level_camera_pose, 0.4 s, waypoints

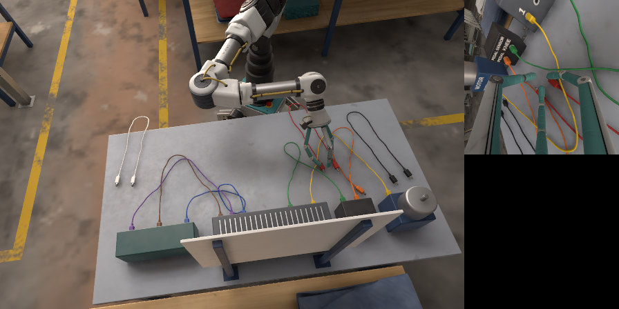R 285 989 506, 21 71 -67, -21 71 68, 28, tips 0 -20 199, 18 10 199, -18 10 199. Base. Camera 1039, -5 87 49, 100 6 0
R571747376521571433479571568028t500500500i500500500m500500500 B500500500

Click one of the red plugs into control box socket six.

R571756377521571433479571568020t500505500i496498500m504498500
